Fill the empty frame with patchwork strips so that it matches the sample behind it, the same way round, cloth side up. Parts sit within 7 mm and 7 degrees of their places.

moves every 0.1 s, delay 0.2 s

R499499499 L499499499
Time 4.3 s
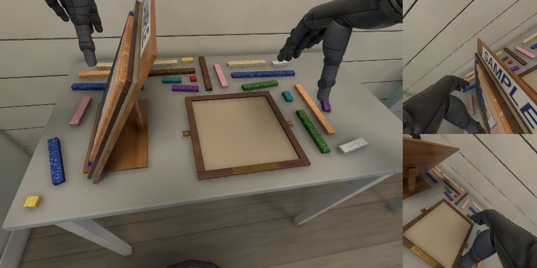C551 R544545322500600500473500596096t515488623i521606624m504606625r487607622l472604602e619533282 L452541333500600500527500404096t515512623i521394624m504394625r487393622l472396602e397519267 E484541

hold
Li501500500r500511501l500502501
Li502500500m501500500r500542494l502524507
Lm502500500r502564467l506554496
Li502500500r503552448l507562468
Lr502525453l504539454
Lr501504475l501512464
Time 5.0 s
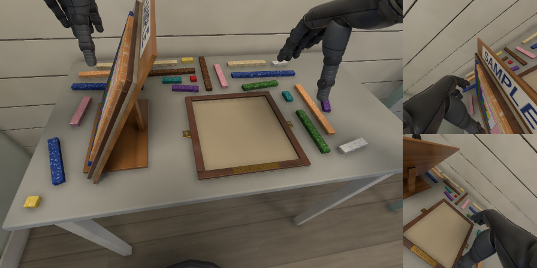C551 R544545322500600500473500596096t515488623i521606624m504606625r487607622l472604602e619533282 L452541333500600499527499404096t515512623i523394624m505394625r488448604l476435606e397519267 E484541

Ll500500483
Lr500500498
Lr500500498l501500497
Ri501500500r500489501l500498501
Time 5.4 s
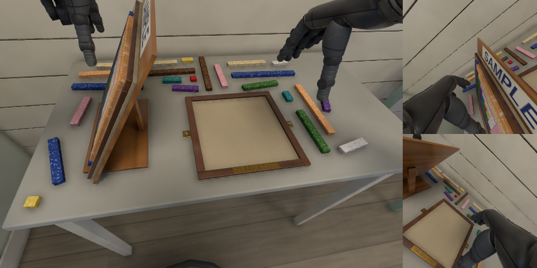C551 R544545322500600500473500596096t515488623i521606624m504606625r487607622l472604602e619533282 L452541333500600500527500404096t515512623i524395624m506394625r490460568l478461562e397519267 E484541

Ri502500500m501500500r500458494l502476507
Rm502500500r502436467l506446496
Rm502500500r503448447l507438468
Ri501500500r502477454l504461454
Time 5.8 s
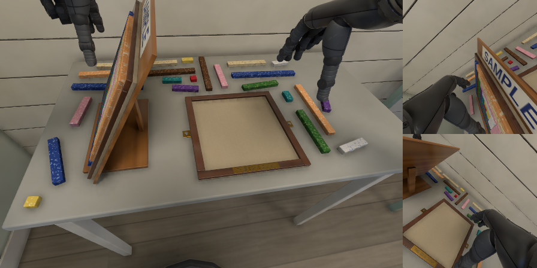C551 R544545322500600500473500596096t515488623i522605624m504606625r487579621l473591608e619533282 L452541333500600500527500404096t515512623i524395624m506394625r490460566l479461560e397519267 E484541

Rr501496475l502488462
Rr500500493
Ri500498501r500499497l501500495 Li500502501
Rt500506501i500491501m500494500r500500498l500500498 L494499494t500494501i500509501m500506500
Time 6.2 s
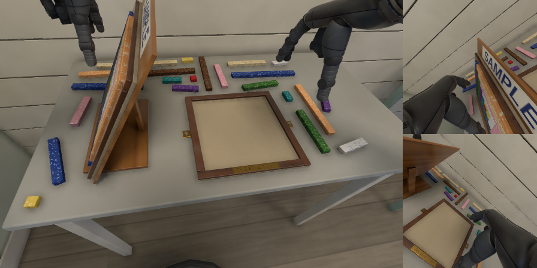C551 R544545322500600500473500596096t515488623i524605624m506606625r490540568l478539563e619533282 L452541333500600500527500404096t515512623i524395624m506394625r490460566l479461560e397519267 E484541

Rt500511501i500486501m500488500 L485500488500499500500t500489501i500514501m500512500
R499498498t500512501i500488500m500488500l500500499 L471500478500497500500t500489501i500512500m500512500
Rt500513500i500490499m500488500 L457501469500496500500t500488500i500510499m500512500
Rt500513500i500489500m500488500 L449501463500495500500t500487500i500511500m500512500
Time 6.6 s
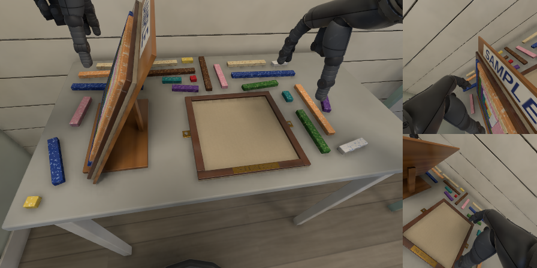C551 R544545322500600500473500596085t515496624i524594626m506598625r490540566l478539560e619533282 L449541330500600500528500404085t515504624i524406626m506402625r490460566l479461560e392521263 E484541

Rt500513500i500488500m500488500 L447502462500495500500t500487500i500512500m500512500e463510457
Rt500513500i500487500m500488500 L447501462500495500500t500487500i500513500m500512500e465511453
Rt500511500i500489500m500488500 L448501462500496500500t500489500i500511500m500512500e469514452
Rt500510500i500495500m500490500 L449502461499495500500t500490500i500505500m500510500e473517452
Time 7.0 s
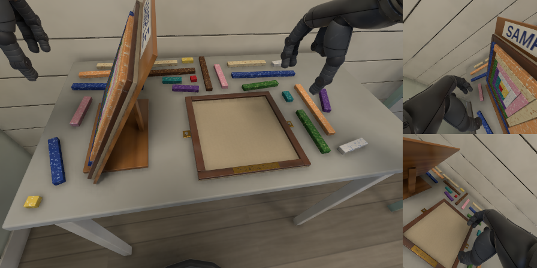C551 R544545322500600500473500596056t515511624i523580625m506583625r490540566l478539560e619533282 L429542316500600500534500406056t515490624i524420625m506417625r490460566l479461560e377525246 E484541

Rt500502500i500497500m500495500 L449502460499495500500t500498500i500503500m500505500e477516449
Rt500502500m500497500 L451502458499494500500t500498500m500503500e481515447
Ri500498500 L453501455500494500500
Rt500506499i500496499m500496499r500501498l501500498 L458502451500493500500t500494499i500503499m500503499r500499499l500500498
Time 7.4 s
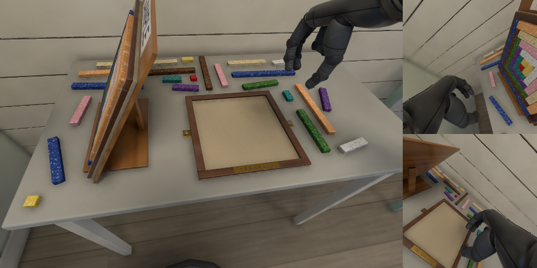C551 R544545322500600500473500596037t515520624i523572625m506573625r490540566l478539560e619533282 L408543300500600500541500409038t515480624i524428625m506427625r490460566l479461560e367532225 E484541

Rt500501500i500499500m500499500r500501500l501500500 L462504448499491500500t500499500i500501500m500501500r500499500l500500499
Rt500505499i500498499m500498499r500500499l500500499 L469504446499490500500t500496500i500502500m500502500
Rt500499500i500502500m500501500r500500501l500500501 L474504443499490501500t500501501i500499501m501499501r500500501l500500501
L482504445500490501500
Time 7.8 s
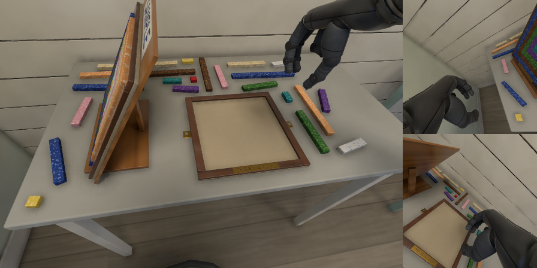C551 R544546323500600500473500596032t515523624i524570625m506570625r490541565l479539559e619534283 L391545281501600500551500414033t515477624i524430625m506429625r490460565l478461559e364540202 E484541

Ri500502501 L489504452500491500500t500501500i500499500m500499500
L494503463499493500500
L497501475499495500500
L499500487499497500500
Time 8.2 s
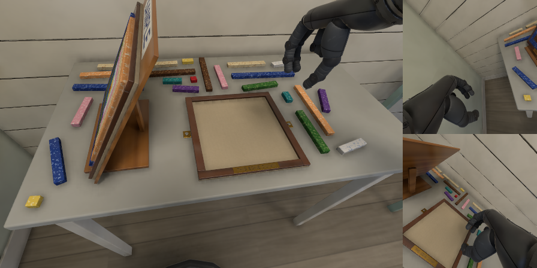C551 R544545323500600500473500596033t515523624i524571625m506571625r490540566l479539560e619534283 L384548259500600501562501421034t515478625i524429626m506429626r490460566l478461560e367547185 E484541

L500500495
hold
hold
hold
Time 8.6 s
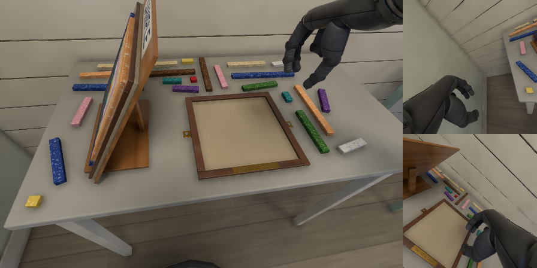C551 R544545323500600500473500596033t515523624i524571626m506571625r490540566l479539560e619534283 L383548254500600500565500424034t515478624i524429625m506429625r490460566l478461560e367548183 E484541

hold
L501498500
hold
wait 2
R480495496494500513500
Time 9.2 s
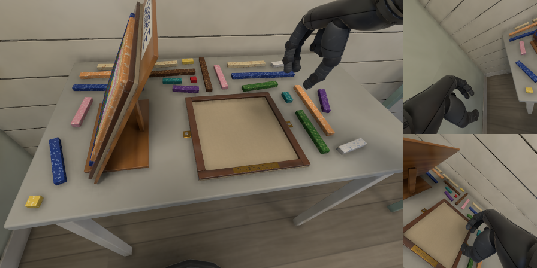C551 R544545323500600500473500596033t515523624i524571626m506571625r490540566l479539560e619534283 L383548254500600500565500424034t515478624i524429625m506429625r490460566l478461560e367548183 E484541

R459490491487500526500
R450484490482501533500
R453480491480502533500
R457473493478503534500
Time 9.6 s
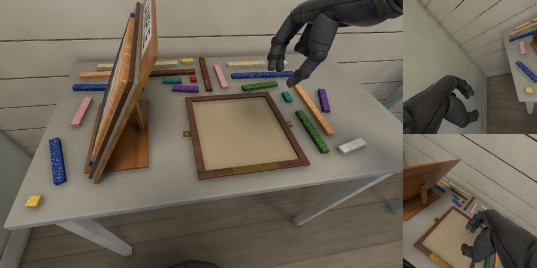C551 R530542320472595485473507596033t515523624i523571626m506571625r490540566l479539560e617534286 L383548254500600500565500424034t515478624i524429625m506429625r490460566l478461560e367548183 E484541

R461469494476504534500
R465463497475504534500e496503504
R469459500473505533500
R475454504472506533500
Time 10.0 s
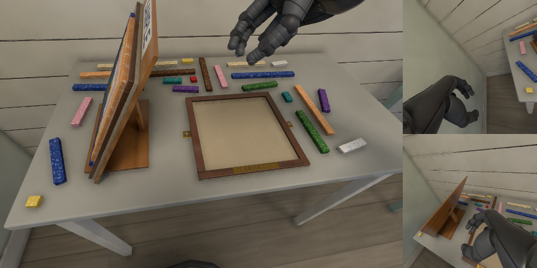C551 R512529316433563461470525592033t515523624i523571626m506571625r490540566l479539560e615535289 L383548254500600500565500424034t515478624i524429625m506429625r490460566l478461560e367548183 E484541

R480452507470506533500
R486451513469506532500
R492450518468506531500
R498450524467506531500
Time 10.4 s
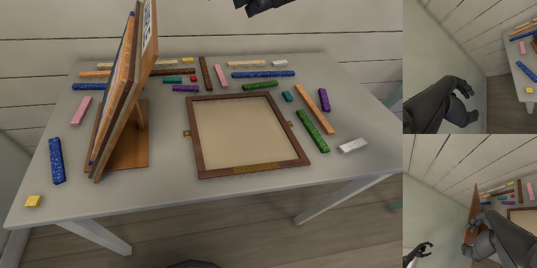C551 R502507318412509453461545580033t515523624i523571626m506571625r490540566l479539560e613537292 L383547254500600500565500424034t515478624i524429625m506429625r490460566l478461560e367548183 E484541

R503452529466506531500e496504505
R509456535465505531500e497504504
R515458540465505531500
R520465545464505530500
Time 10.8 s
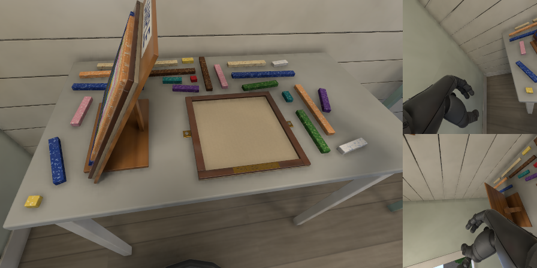C551 R503486331418452469444558558033t515523624i523571626m506571625r490540566l479539560e611538294 L383547254500600500565500424034t515478624i524429625m506429625r490460566l478461560e367548183 E484541

R522471545467504528500
R516483530478502519500
R507494511
hold
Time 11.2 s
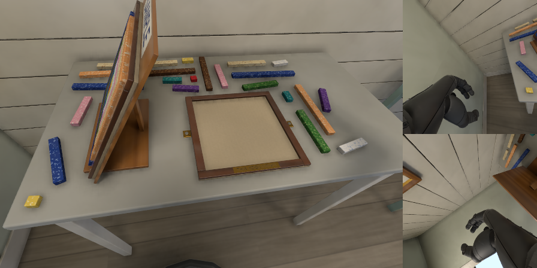C551 R511473349442418503424555536033t515523624i523571626m506571625r490540566l479539560e609540296 L383547254500600500565500424034t515478624i524429625m506429625r490460566l478461560e367548183 E484541

hold
R501499499
hold
R501499500499500501500
R503497503496500503500
R506495509491500507500
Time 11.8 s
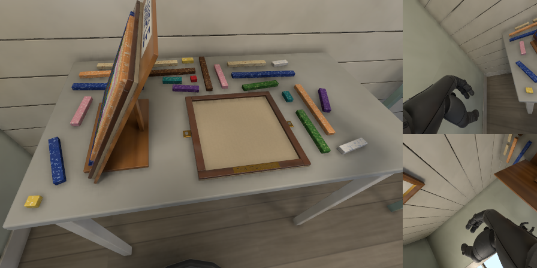C551 R512473349443418504424554535033t515523624i523571626m506571625r490540566l479539560e609540297 L383547254500600500565500424034t515478624i524429625m506429625r490460566l478461560e367548183 E484541

R511493517485500513500
R516493526478499519500
R522495535471499524500
R527500544465499529500
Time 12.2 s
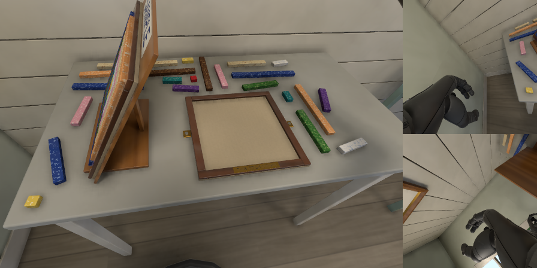C551 R516470357457412520415547525033t515523624i523571626m506571625r490540566l479539560e608542298 L383547254500600500565500424034t515478624i524429625m506429625r490460566l478461560e367548183 E484541

R532509551459499533500
R536522557454499538500
R537537559452500541500
R536555559448501545500
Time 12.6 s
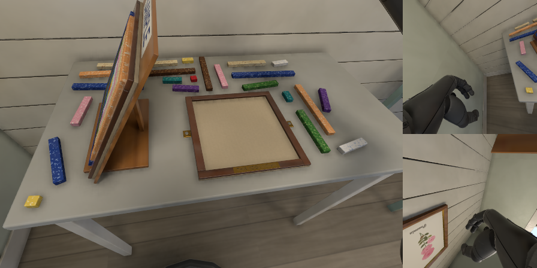C551 R530474379495426567401512506033t515523624i523571626m506571625r490540566l479539560e607543299 L383547254500600500565500424034t515478624i524429625m506429625r490460566l478461560e367548183 E484541

R533569553446502546500
R528581543446505546500
R522591530446508545500
R515595516447510543500
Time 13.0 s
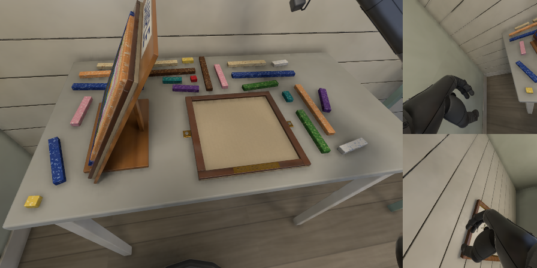C551 R545504402524500597412457521033t515523624i523571626m506571625r490540566l479539560e604548301 L383547254500600500565500424034t515478624i524429625m506429625r490460566l478461560e367548183 E484541

R510594502449513540500
R509589490451515534500e496510503
R512578481455517527500e499507500
R519565477461517519500
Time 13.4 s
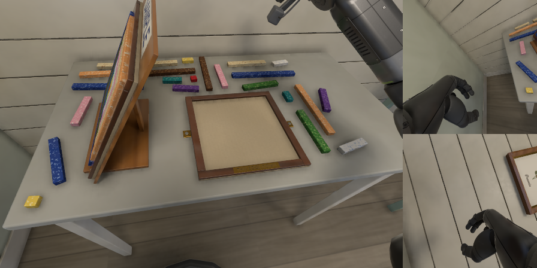C551 R549546404515575564450450571033t515523624i523571626m506571625r490540566l479539560e602554303 L383547254500600500565500424034t515478624i524429625m506429625r490460566l478461560e367548183 E484541

R521552474466515514500
R521543474471512510500
R516531478477510507500
R510521483483507505500
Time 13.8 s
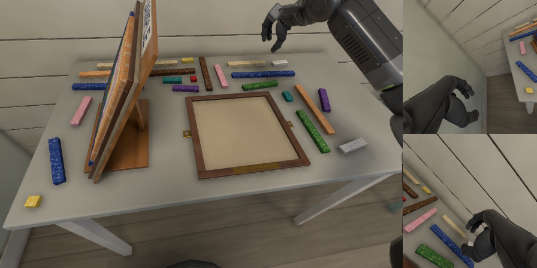C551 R556571392504598518476484596033t515523624i523571626m506571625r490540566l479539560e603556301 L383547254500600500565500424034t515478624i524429625m506429625r490460566l478461560e367548183 E484541

R506511488489504503500
R503504493
hold
hold
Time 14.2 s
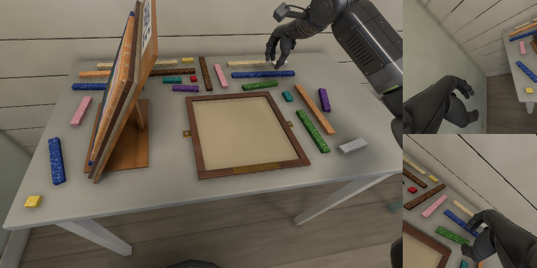C551 R559578386500600500483500599033t515523624i523571626m506571625r490540566l479539560e604557301 L383547254500600500565500424034t515478624i524429625m506429625r490460566l478461560e367548183 E484541

hold
hold
hold
R501498499
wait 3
R506510521500502500500
R511520542
R511525549499502500500
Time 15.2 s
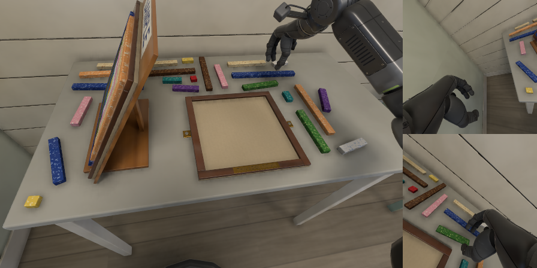C551 R559577387500600500483500599033t515523624i523571626m506571625r490540566l479539560e602557302 L383547254500600500565500424034t515478624i524429625m506429625r490460566l478461560e367548183 E484541

R509520541500502500500
R507513529501502499500 L500499499
R505508518
R503503509
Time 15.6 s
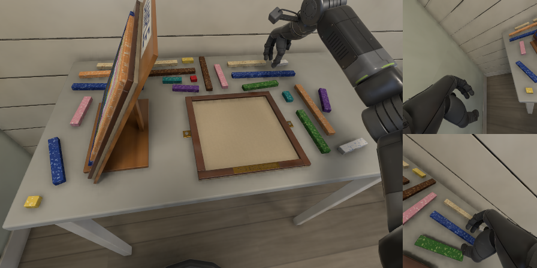C551 R563587405499600498486501599033t515523624i523571626m506571625r490540566l479539560e590558310 L383547254500600500565500424034t515478624i524429625m506429625r490460566l478461560e367548183 E484541

hold
hold
hold
R500505499t500499501i500501500m500502501
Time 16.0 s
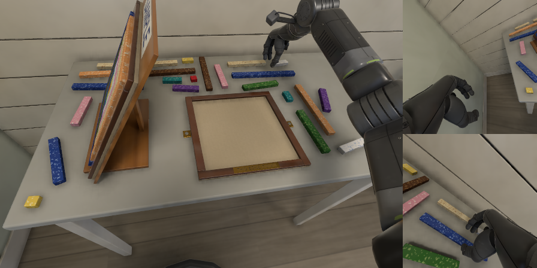C551 R564589409500600499487501599033t515523624i523571626m506571625r490540566l479539560e587557311 L383547254500600500565500424034t515478624i524429625m506429625r490460566l478461560e367548183 E484541

R499512499
R499521499501500501500t500499500m500501500
R499527499
R500525499
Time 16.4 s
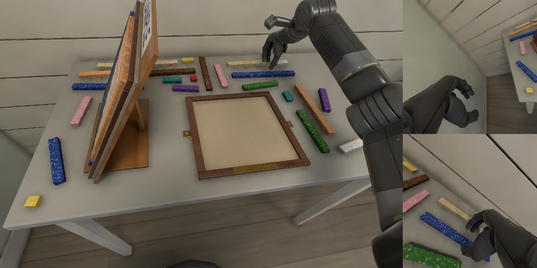C551 R564593409500600500487500599036t515522625i524572626m506572626r490540566l479539560e588560311 L383547254500600500565500424034t515478624i524429625m506429625r490460566l478461560e367548183 E484541

R500519499
R500511499
R500507499
hold
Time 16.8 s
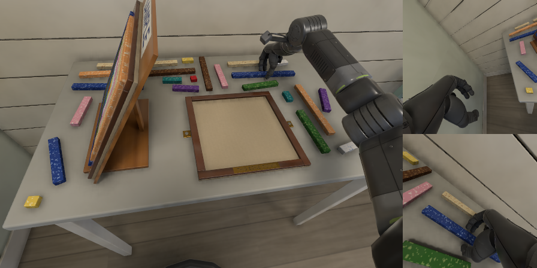C551 R564602408500600500487500599036t515521624i524572626m506572625r490540566l479539560e588564310 L383547254500600500565500424034t515478624i524429625m506429625r490460566l478461560e367548183 E484541

hold
R500500499
hold
R500498499
R500495499t500500501
R500494500
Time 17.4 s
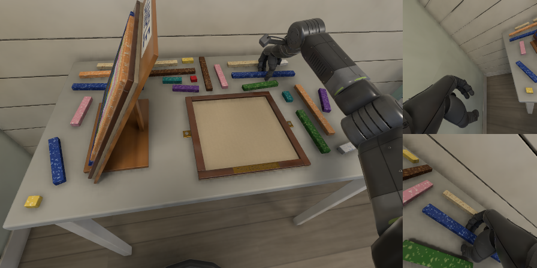C551 R564603409500600500487500599036t515521624i523572625m506572625r490540566l479539560e588564310 L383547254500600500565500424034t515478624i524429625m506429625r490460566l478461560e367548183 E484541

hold
hold
Rt500500499
hold
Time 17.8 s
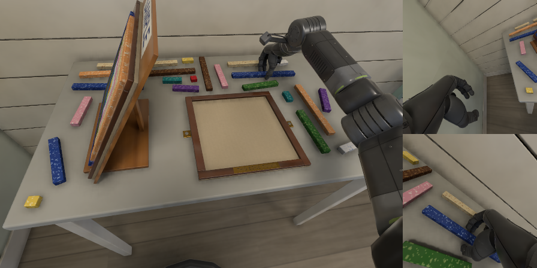C551 R564602409500600500487500599036t515522624i523572625m506572625r490540566l479539560e588564310 L383547254500600500565500424034t515478624i524429625m506429625r490460566l478461560e367548183 E484541

Rt500508500i500494500m500495500
R501499499t500512500i500488500m500489500
Rt500506500i500494500m500494500
Rt501505499i500496499m500497499r500500499l500500499
Rt501508497i499496498m500497498r500500497l500500497
Rt501511497i499494498m500495498l501500497
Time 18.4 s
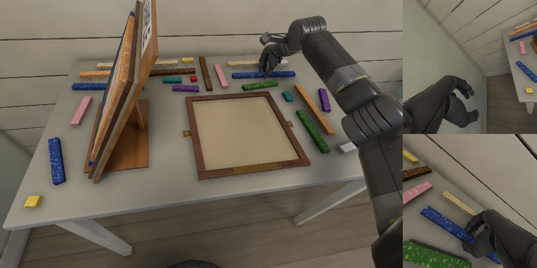C551 R564602409500600500487500599021t515529624i524565626m506565625r490540566l479539560e588564310 L383547254500600500565500424034t515478624i524429625m506429625r490460566l478461560e367548183 E484541

Rr500500497
Rr500500497l501501498
R500493499l501500498
R501483499r500500497l500500498
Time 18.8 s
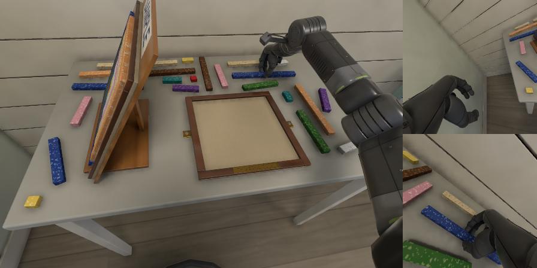C551 R564602409500600500487500599018t515531624i523564625m506564624r490540562l479539556e588564310 L383547254500600500565500424034t515478624i524429625m506429625r490460566l478461560e367548183 E484541

R495472493500496500500r500500497l500500498e506488499
R486466481501489500500e515489494
R476472467502481501500r500501497l500501498
R469483457502475502500
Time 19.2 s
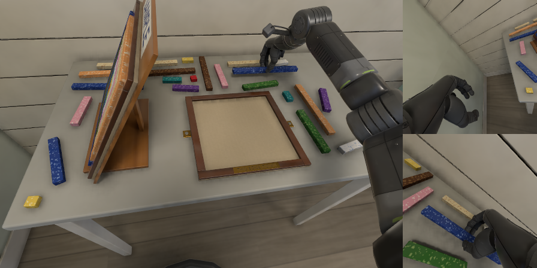C551 R561593405500600501480499598018t515531624i523564625m506564624r490540559l479540554e591560309 L383547254500600500565500424034t515478624i524429625m506429625r490460566l478461560e367548183 E484541

R465495451502471502500
R462498450502469502500r499501499l500501499
R461498450502469503500
R462498450501469504500
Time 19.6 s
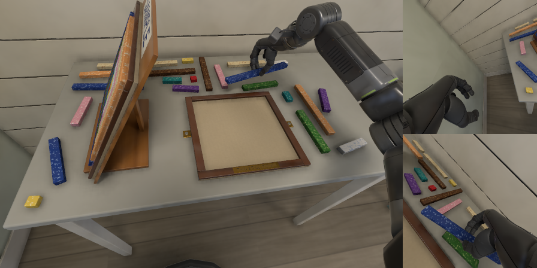C551 R547589387497600504445495583018t515531624i523564625m506564624r490541557l478541552e601564302 L383547254500600500565500424034t515478624i524429625m506429625r490460566l478461560e367548183 E484541

R462498449501469504500r500502499l500501499e508505492
R462498449500469504500e504504496
R462498450500469504500
R461499450500469504500
